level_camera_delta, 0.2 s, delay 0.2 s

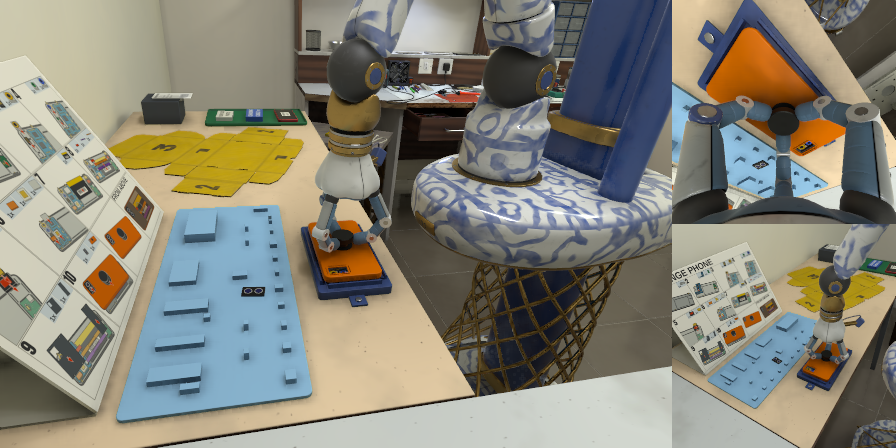R 24 327 551, -2 100 2, 45 2 -89, 29, tips 0 -23 132, 20 10 132, -20 10 132. Base. Camera 360, 2 47 88, 100 -5 0

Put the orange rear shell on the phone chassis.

R500500500500500500513t500493500i505504500m494504500 B500500500
